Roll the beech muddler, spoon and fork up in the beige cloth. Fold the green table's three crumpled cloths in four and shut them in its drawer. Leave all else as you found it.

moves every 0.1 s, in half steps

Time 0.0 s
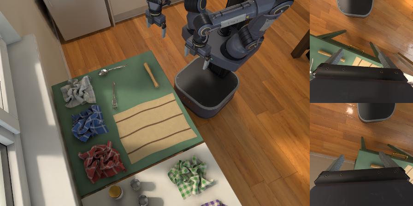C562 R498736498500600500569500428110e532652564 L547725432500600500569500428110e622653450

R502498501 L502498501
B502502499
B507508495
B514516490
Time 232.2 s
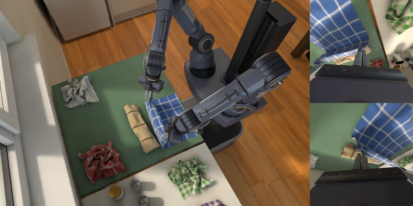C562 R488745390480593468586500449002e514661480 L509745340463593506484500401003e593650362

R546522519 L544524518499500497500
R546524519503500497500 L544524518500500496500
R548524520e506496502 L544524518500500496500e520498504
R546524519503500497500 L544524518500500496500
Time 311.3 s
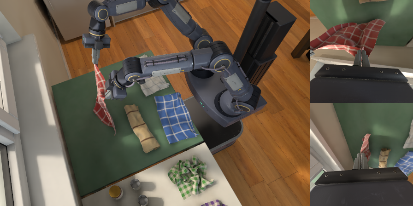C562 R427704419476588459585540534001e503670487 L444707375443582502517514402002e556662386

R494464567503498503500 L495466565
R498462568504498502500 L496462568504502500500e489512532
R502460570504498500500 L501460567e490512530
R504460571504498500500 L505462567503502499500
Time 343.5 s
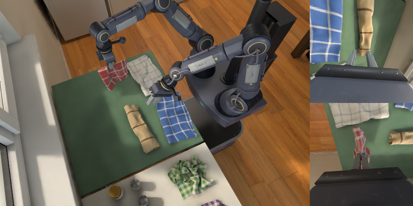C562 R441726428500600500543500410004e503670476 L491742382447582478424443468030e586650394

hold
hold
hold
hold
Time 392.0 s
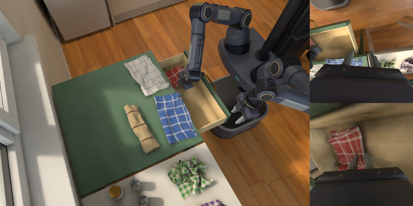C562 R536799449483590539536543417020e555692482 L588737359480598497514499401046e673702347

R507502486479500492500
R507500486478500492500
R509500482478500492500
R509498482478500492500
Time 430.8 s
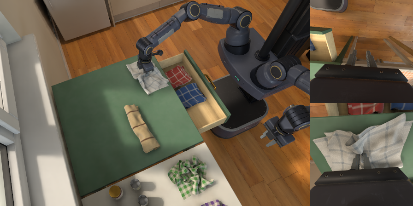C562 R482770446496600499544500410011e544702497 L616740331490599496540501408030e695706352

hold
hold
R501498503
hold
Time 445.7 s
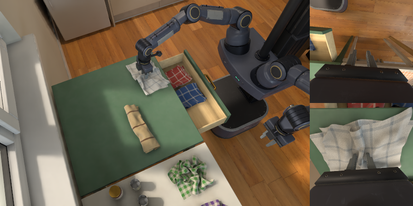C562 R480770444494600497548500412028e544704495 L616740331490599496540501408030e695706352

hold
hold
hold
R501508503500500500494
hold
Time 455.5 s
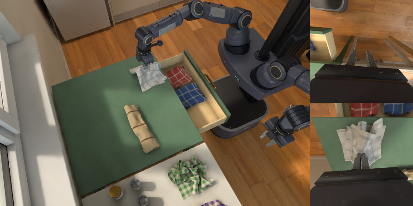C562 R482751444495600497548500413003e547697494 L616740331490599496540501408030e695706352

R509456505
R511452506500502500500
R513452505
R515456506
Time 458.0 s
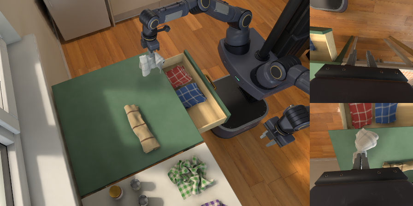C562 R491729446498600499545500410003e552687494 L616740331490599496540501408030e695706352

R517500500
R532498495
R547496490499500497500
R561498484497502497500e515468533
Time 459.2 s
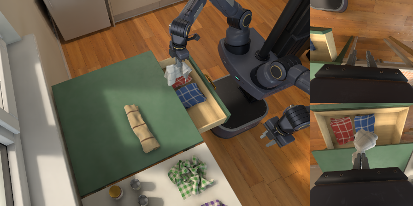C562 R527730429502600492543492410003e562672504 L616740331490599496540501408030e695705352

R557506451491500497500
R557508449491500497500
R557510444491500497500e501504481
R554510441491500497500e500508477
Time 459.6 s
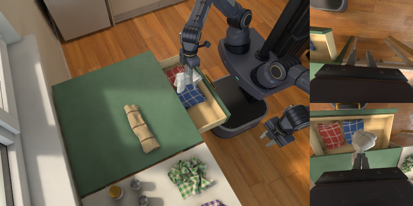C562 R538732419504599487543486411003e564671500 L616740331490599496540501408030e695705352

R552512440488502498500e502506473
R550512440488502498500
R549512437489500496500
R543512437491500497500
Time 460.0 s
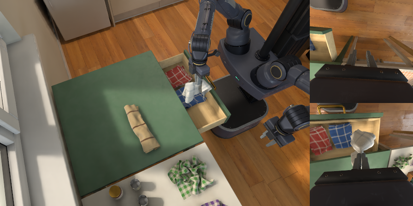C562 R550736404507597479541478412003e565672494 L616740331490599496540501408030e695705352

R540514434491500497500
R535512434491500497500
R536512432489502496500
R534512432488502498500
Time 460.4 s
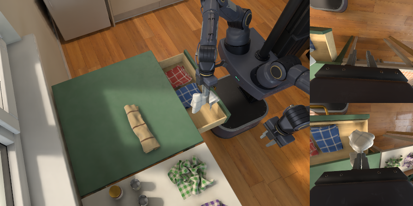C562 R558739389510596472540471413003e566676484 L616740331490599496540501408030e695705352

R534514432490502498500
R531516433491500497500e504532450
R532516431491500497500e504536448
R531518435491502497500
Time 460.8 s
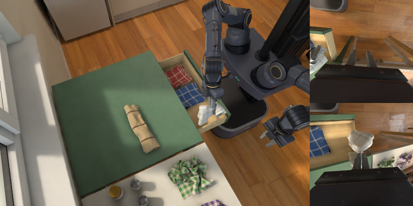C562 R565742374512593466539465415003e568682473 L616740331490599496540501408030e695705352

R533520433491502497500
R532524431491500497500
R530528432493500497500
R529534440494500498500
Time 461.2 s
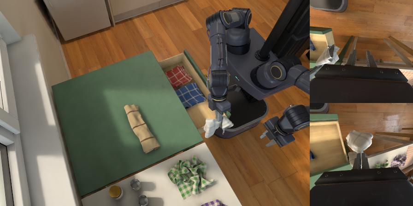C562 R571748361514591462537460416003e572690462 L616740331490599496540501408030e695705352

R523538455496500500500
R511540476
R503540493
R502538501500500500500
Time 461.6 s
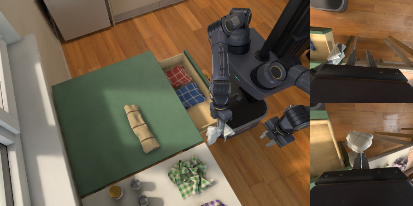C562 R575758354514591461538458417003e574696456 L616740331490599496540501408030e694705352

R501532503
R501522503502500501500
R501514503
hold
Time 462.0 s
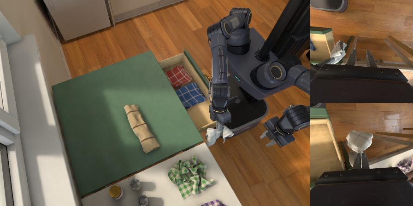C562 R575762354514591462538460417003e574698455 L616740331490599496540501408030e695705352

hold
hold
hold
hold
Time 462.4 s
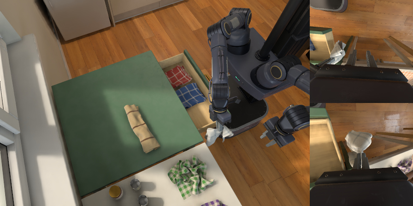C562 R575762354514591462538460417003e574698455 L616740331490599496540501408030e695705352

hold
hold
hold
hold
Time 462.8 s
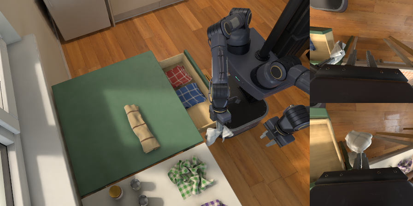C562 R575762354514591462538460417003e574698455 L616740331490599496540501408030e695705352

hold
hold
hold
hold
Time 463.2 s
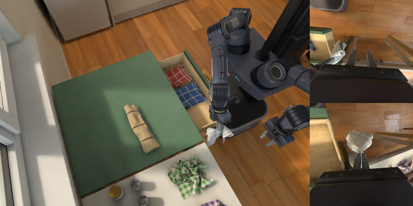C562 R575762354514591462538460417003e574698455 L616740331490599496540501408030e695705352

hold
hold
hold
hold
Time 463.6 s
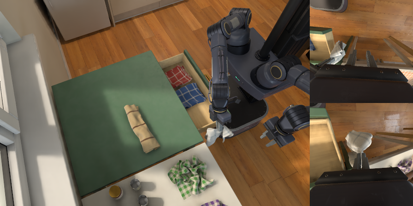C562 R575762354514591462538460417003e574698455 L616740331490599496540501408030e695705352

hold
hold
R500500504
R499502508
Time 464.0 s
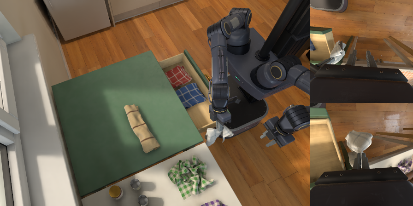C562 R575763355514591462538460417003e574698455 L616740331490599496540501408030e694705352

R495506513502500501500
R494510517
R490514522503500499500
R488516526503500499500
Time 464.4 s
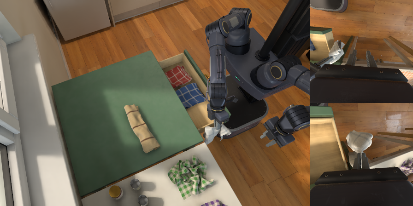C562 R573765358514592463538461416003e572698456 L616740331490599496540501408030e694705352

R490518528
R489518530502500501500
R488516532503500499500
R488516532e478502519
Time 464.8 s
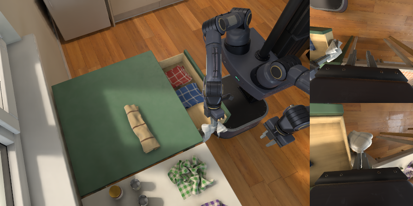C562 R570769364514593465537462415003e569696460 L616740331490599496540501408030e695705352

R488516532e477502521
R488514532501500498500
R488514532
R488514532
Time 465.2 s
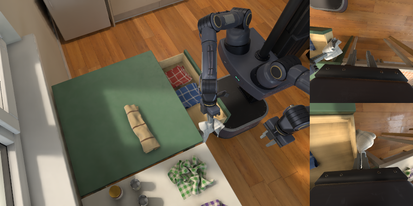C562 R567773370515593465537462415003e564696465 L616740331490599496540501408030e695705352

R488514532
R488514532
R488516532498500499500
R490516533
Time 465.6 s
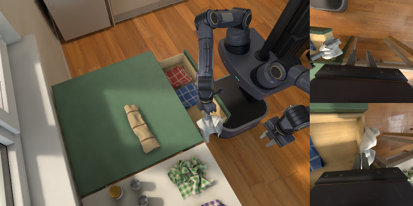C562 R564777377515592465537462415003e560695470 L616740331490599496540501408030e695705352

R491516531496500499500
R491516531496500499500
R489518530496500499500
R490518528496500499500
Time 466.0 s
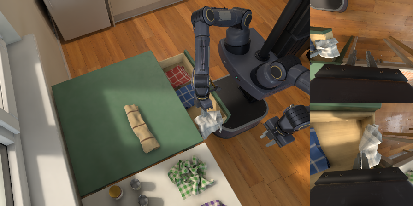C562 R562781383516591462536459416003e557694476 L616740331490599496540501408030e695705352

R490520528496500499500
R490520528496500499500
R490522526496500499500
R491522524496500499500
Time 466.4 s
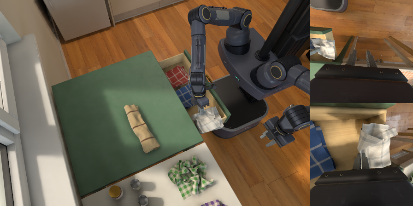C562 R559786388517590460536457417003e553696480 L616740331490599496540501408030e695706352

R493522525496500499500
R492524527494500498500e478520526
R490522526494500498500
R492524527493500497500
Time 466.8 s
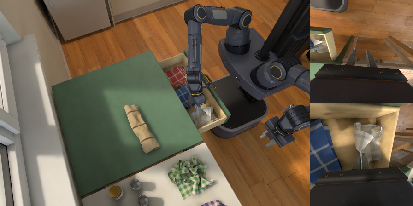C562 R557790392518589457535454419003e549699485 L616740331490599496540501408030e695705352

R491522524493500497500
R490522526
R492520527496500499500
R492518527498500499500
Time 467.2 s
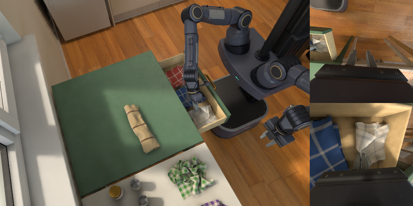C562 R555796398520586454535450421003e546702491 L616740331490599496540501408030e695705352

R491514524
R492510521
R496506516
R498502510
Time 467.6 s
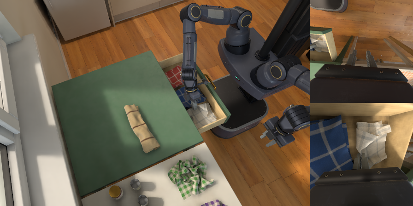C562 R553798401520587454535450421003e544703494 L616740331490599496540501408030e695705352

R498500506
hold
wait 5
R501500503
R501500503502500501500
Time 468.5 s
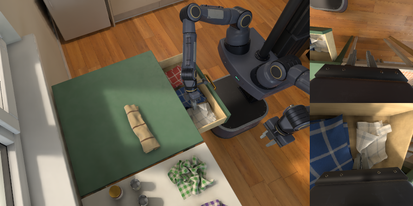C562 R553798402520587454535450421003e544703494 L616740331490599496540501408030e695705352

R500502504
hold
hold
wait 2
R501500503502500501514
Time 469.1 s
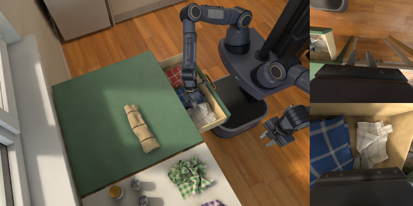C562 R553799402520587455535451420003e544703494 L616740331490599496540501408030e695705352

R501500503502500501513
R500498500500500500500
hold
hold
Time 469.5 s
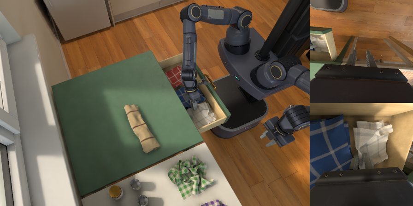C562 R553799402520587456535451420016e545703493 L616740331490599496540501408030e695705352

hold
R501498503
hold
hold
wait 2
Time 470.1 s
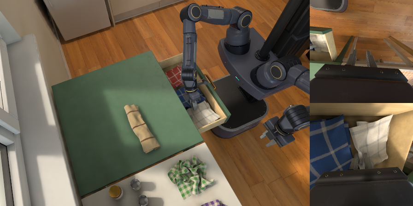C562 R553799402520587456535451420016e545703493 L616740331490599496540501408030e695705352

R501498503502500501500
R501498503504500501500
R499498504507500503500
R497498507511500506500
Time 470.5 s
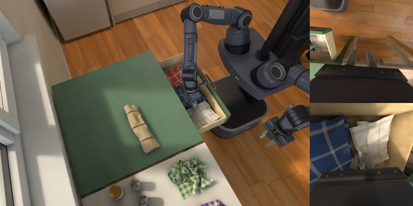C562 R553799403518589459535455418016e546702492 L616740331490599496540501408030e695705352

R497498509514500507500
R498498512517500506500
R495498513521500508500
R494498515520500510500
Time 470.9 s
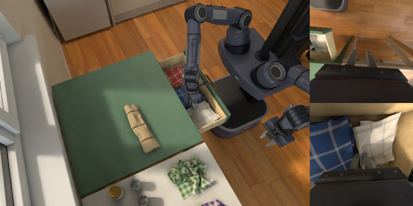C562 R552798405513595471538469413016e550697486 L616740331490599496540501408030e695705352

R496498516520500510500
R496496518521500508500
R498490512521500508500
R498482510517500506500
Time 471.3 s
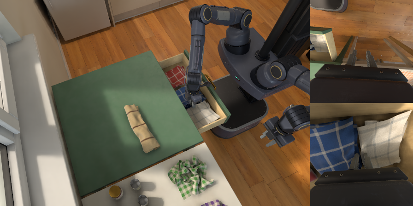C562 R551798407507598484539482410016e554694480 L616740331490599496540501408030e695705352

R500472504512500507500
R501468503511500504506
R507472494509500503500e511496487
R511478487506500500510e508502484
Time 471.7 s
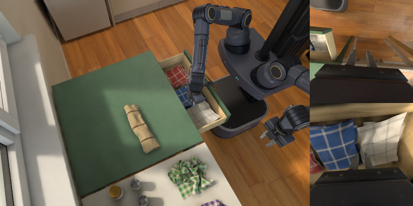C562 R551792407504600493540492409016e558691477 L616740331490599496540501408030e695705352

R516482480504500500500e511504476
R519484473504500500513
R522488470505500498500
R523488468506500496500
